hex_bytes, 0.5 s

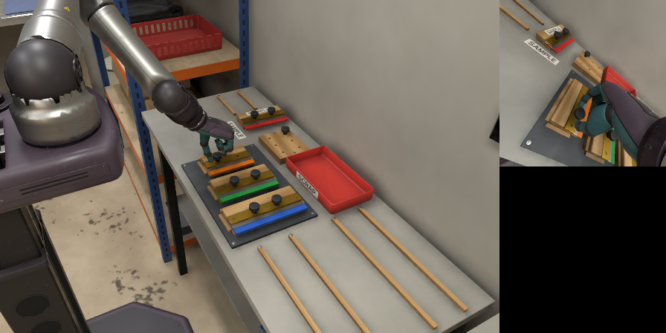R -85 646 894, 0 100 0, 89 0 45, 17, tips 10 23 125, 20 66 126, 7 45 70, -10 41 62, -21 41 56. Base. Camera 1552, 0 61 79, 100 0 0

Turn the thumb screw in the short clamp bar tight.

800800800800800800FFF83C8CF7F17E97267D6800800800800800800800800800800800800
